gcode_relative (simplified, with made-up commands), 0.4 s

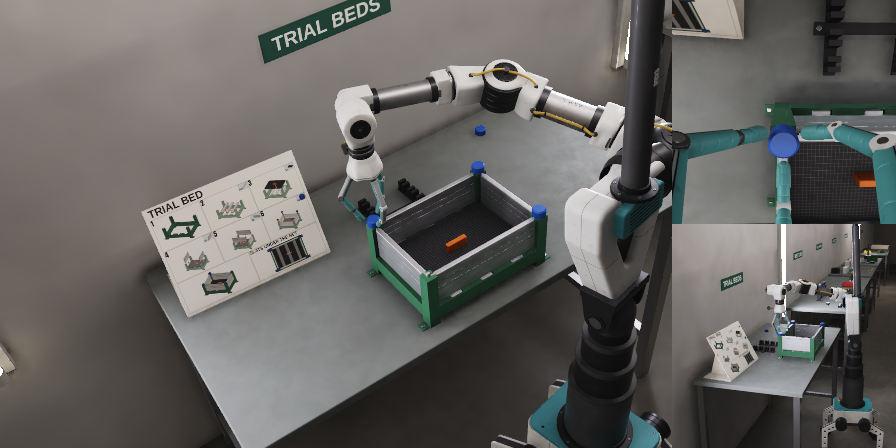R 531 244 184, 0 -2 -100, -64 -77 2, 39, tips 0 -26 197, 22 14 198, -22 12 198. Base. Camera -549 1071 1368, 63 -42 -66, -65 -75 -14

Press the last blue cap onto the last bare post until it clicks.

G91 G1 X20.0 Y-57.2 Z22.3 A1.9 B-7.9 C2.5 S73.6
M100 (thumb) 0.0 -10.4 1.4
M100 (index) 8.4 4.3 0.6
M100 (middle) -8.1 5.0 0.5
